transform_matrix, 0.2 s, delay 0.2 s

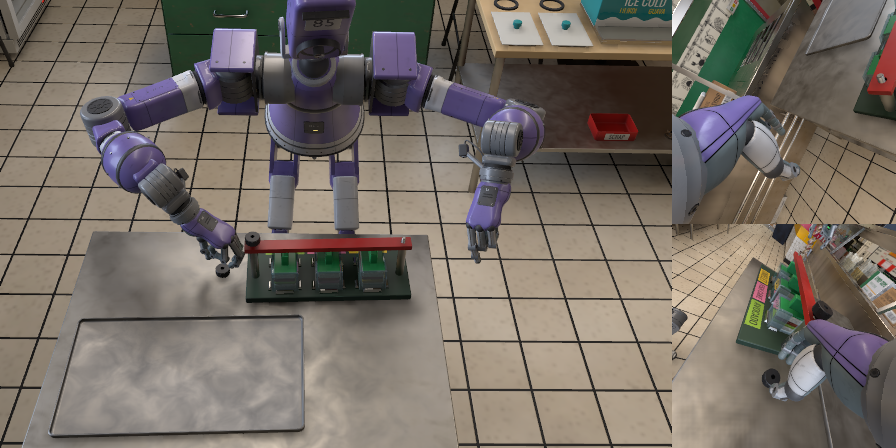R 480 -198 875, 0 0 -100, 28 96 0, 41, tips 15 19 124, 23 75 125, 6 75 125, -10 40 66. L 551 349 993, 12 22 -97, -88 48 -1, 35, tips 15 -12 125, 15 -81 125, 6 -43 74, -10 -40 66. Base. Camera 1535 15 2019, -71 2 -70, 1 100 3
right matrix: -0.959 0.283 0.001 0.480 0.283 0.959 0.002 -0.198 -0.001 0.002 -1.000 0.875; gripper: 0.041; thumb: 0.015 0.019 0.124; index: 0.023 0.075 0.125; middle: 0.006 0.075 0.125; ring: -0.010 0.040 0.066
left matrix: -0.460 -0.879 0.125 0.551 -0.852 0.477 0.215 0.349 -0.249 -0.007 -0.969 0.993; gripper: 0.035; thumb: 0.015 -0.012 0.125; index: 0.015 -0.081 0.125; middle: 0.006 -0.043 0.074; ring: -0.010 -0.040 0.066
base: 0.000 0.000 0.000

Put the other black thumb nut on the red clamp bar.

right matrix: -0.959 0.284 0.001 0.479 0.284 0.959 0.002 -0.198 -0.001 0.002 -1.000 0.850; gripper: 0.038; thumb: 0.015 0.021 0.124; index: 0.023 0.073 0.125; middle: 0.006 0.072 0.125
left thumb: 0.015 -0.013 0.125
